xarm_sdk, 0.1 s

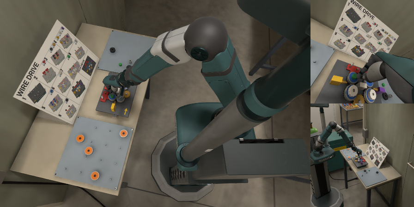R 256 489 981, -10 7 -99, 55 84 0, 0, tips 8 49 122, 19 41 122, 6 44 72. Base. Camera -164 330 1827, 39 -5 -92, -2 -100 5
arm.set_servo_cartesian([255.7, 488.7, 980.5, 179.8, -6.8, 147.0])
arm.set_gripper_position(0)
arm.move_thumb(7.6, 49.3, 121.8)
arm.move_index(18.5, 40.6, 121.6)
arm.move_middle(6.0, 43.6, 72.0)
base.move(0.0, 0.0, 0.0)

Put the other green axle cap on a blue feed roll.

arm.set_servo_cartesian([276.7, 486.1, 988.4, 179.8, -6.8, 144.4])
arm.move_thumb(12.6, 33.3, 124.8)
arm.move_index(16.5, 60.6, 126.6)
arm.move_middle(6.0, 43.8, 73.7)
